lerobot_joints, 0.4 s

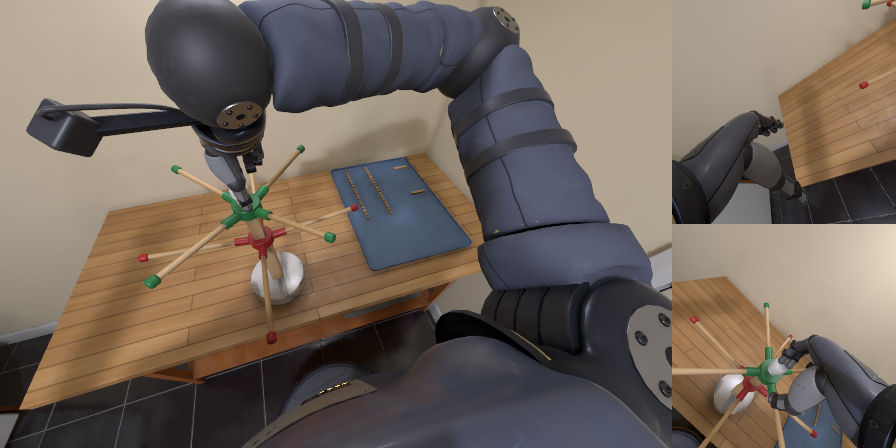R joints 110 23 -78 123 78 -98 92, 415 -4 384, 3 2 -100, 99 10 3, 45, tips 15 16 125, 24 77 125, 6 76 124, -10 40 66, -22 39 60. L joints 75 105 -51 127 93 -74 26, 378 419 356, 0 0 -100, -100 0 0, 96, tips 15 12 123, 21 -106 124, 4 -106 125, -13 -107 122, -28 -104 102. Torso joints 722. Base. Camera 116 -32 627, 57 -26 -78, -42 -91 0
{"right_j1.pos": 110.4, "right_j2.pos": 23.1, "right_j3.pos": -78.2, "right_j4.pos": 122.5, "right_j5.pos": 77.6, "right_j6.pos": -98.4, "right_j7.pos": 92.3, "right_grip.pos": 47, "right_thumb_x.pos": 15.2, "right_thumb_y.pos": 16.5, "right_thumb_z.pos": 124.6, "right_index_x.pos": 23.8, "right_index_y.pos": 76.6, "right_index_z.pos": 124.7, "right_middle_x.pos": 6.2, "right_middle_y.pos": 76.4, "right_middle_z.pos": 124.2, "right_ring_x.pos": -9.9, "right_ring_y.pos": 40.0, "right_ring_z.pos": 66.1, "right_little_x.pos": -21.6, "right_little_y.pos": 39.1, "right_little_z.pos": 59.8, "left_j1.pos": 75.0, "left_j2.pos": 105.5, "left_j3.pos": -50.7, "left_j4.pos": 127.4, "left_j5.pos": 92.8, "left_j6.pos": -73.5, "left_j7.pos": 26.1, "left_grip.pos": 100, "left_thumb_x.pos": 15.1, "left_thumb_y.pos": 12.0, "left_thumb_z.pos": 123.1, "left_index_x.pos": 21.1, "left_index_y.pos": -105.7, "left_index_z.pos": 124.2, "left_middle_x.pos": 4.0, "left_middle_y.pos": -106.2, "left_middle_z.pos": 125.3, "left_ring_x.pos": -12.5, "left_ring_y.pos": -106.9, "left_ring_z.pos": 121.6, "left_little_x.pos": -28.1, "left_little_y.pos": -104.4, "left_little_z.pos": 102.2, "t1.pos": 722.0, "forward.pos": 0.0, "left.pos": 0.0, "turn_left.pos": 0.0}

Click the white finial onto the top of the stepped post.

{"right_j1.pos": 111.0, "right_j2.pos": 22.8, "right_j3.pos": -77.7, "right_j4.pos": 120.8, "right_j5.pos": 80.2, "right_j6.pos": -98.8, "right_j7.pos": 90.6, "right_grip.pos": 48, "right_thumb_x.pos": 15.2, "right_thumb_y.pos": 16.6, "right_thumb_z.pos": 124.6, "right_index_x.pos": 23.6, "right_index_y.pos": 77.3, "right_index_z.pos": 125.1, "right_middle_x.pos": 7.1, "right_middle_y.pos": 78.4, "right_middle_z.pos": 126.2, "right_ring_x.pos": -9.9, "right_ring_y.pos": 39.9, "right_ring_z.pos": 66.2, "right_little_x.pos": -20.5, "right_little_y.pos": 39.1, "right_little_z.pos": 59.0, "left_j1.pos": 75.0, "left_j2.pos": 105.4, "left_j3.pos": -50.6, "left_j4.pos": 127.3, "left_j5.pos": 92.8, "left_j6.pos": -73.6, "left_j7.pos": 26.1, "left_grip.pos": 100, "left_thumb_x.pos": 15.1, "left_thumb_y.pos": 12.0, "left_thumb_z.pos": 123.1, "left_index_x.pos": 21.1, "left_index_y.pos": -105.7, "left_index_z.pos": 124.2, "left_middle_x.pos": 4.0, "left_middle_y.pos": -106.2, "left_middle_z.pos": 125.3, "left_ring_x.pos": -12.5, "left_ring_y.pos": -106.9, "left_ring_z.pos": 121.6, "left_little_x.pos": -28.1, "left_little_y.pos": -104.4, "left_little_z.pos": 102.2, "t1.pos": 722.1, "forward.pos": -0.1, "left.pos": 0.0, "turn_left.pos": 0.0}
